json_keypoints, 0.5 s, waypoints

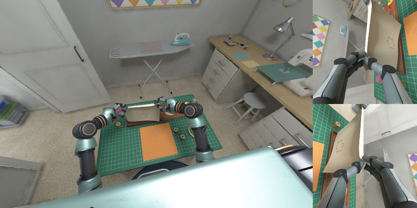R 510 -101 1074, 67 59 -46, 56 0 83, 0, tips 0 -8 147, 12 2 147, -12 2 148. L 512 97 1075, 67 -59 -45, -56 0 -83, 0, tips 0 4 145, 12 -4 146, -12 -6 146. Base. Head -12 53. Camera 127 -15 1587, 59 -12 -80, -21 -98 0
{"right": {"points": [429.8, -171.2, 1129.3, 504.4, -100.9, 1066.1, 515.7, -100.9, 1082.6], "thumb": [0.0, -7.5, 146.8], "index": [11.5, 1.9, 147.3], "middle": [-11.5, 2.1, 147.5]}, "left": {"points": [431.3, 167.5, 1129.3, 506.2, 97.0, 1066.7, 517.3, 97.0, 1083.3], "thumb": [0.0, 4.2, 145.4], "index": [11.5, -4.2, 146.2], "middle": [-11.5, -5.7, 146.2]}, "base": [0.0, 0.0, 0.000], "head": [-0.208, 0.924]}

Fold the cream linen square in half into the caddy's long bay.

{"right": {"points": [420.2, -172.2, 1081.7, 492.9, -102.1, 1016.0, 504.7, -102.1, 1032.2], "thumb": [0.0, 3.1, 141.7], "index": [11.5, -6.1, 143.6], "middle": [-11.5, -6.4, 143.7]}, "left": {"points": [421.4, 167.0, 1081.8, 493.7, 95.9, 1016.9, 505.4, 95.8, 1033.1], "thumb": [0.0, -3.4, 141.7], "index": [11.5, 0.4, 144.2], "middle": [-11.5, -0.2, 144.2]}, "base": [0.1, 0.0, 0.000], "head": [-0.205, 0.925]}
